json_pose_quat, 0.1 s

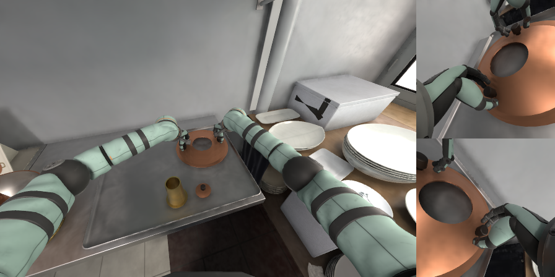R 685 -52 904, 0 0 -100, 92 39 0, 36, tips 12 15 105, 20 64 105, 5 64 105. L 633 115 904, 0 0 -100, -98 22 0, 36, tips 13 -15 105, 20 -64 106, 5 -63 105. Base. Head 0 37. Camera 132 1 1406, 74 0 -67, 0 -100 0
{"right": {"position": [0.685, -0.052, 0.904], "rotation": [0.002, 0.554, 0.832, 0.001], "gripper": 0.036, "thumb": [0.012, 0.015, 0.105], "index": [0.020, 0.064, 0.105], "middle": [0.005, 0.064, 0.105]}, "left": {"position": [0.633, 0.115, 0.904], "rotation": [0.001, 0.626, -0.779, -0.001], "gripper": 0.036, "thumb": [0.013, -0.015, 0.105], "index": [0.020, -0.064, 0.106], "middle": [0.005, -0.063, 0.105]}, "base": [0.000, 0.000, 0.000], "head": [0.002, 0.641]}

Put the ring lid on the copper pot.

{"right": {"gripper": 0.030, "thumb": [0.012, 0.021, 0.105], "index": [0.020, 0.058, 0.105], "middle": [0.005, 0.059, 0.105]}, "left": {"gripper": 0.030, "thumb": [0.013, -0.021, 0.105], "index": [0.020, -0.058, 0.106], "middle": [0.005, -0.057, 0.105]}, "head": [0.000, 0.642]}
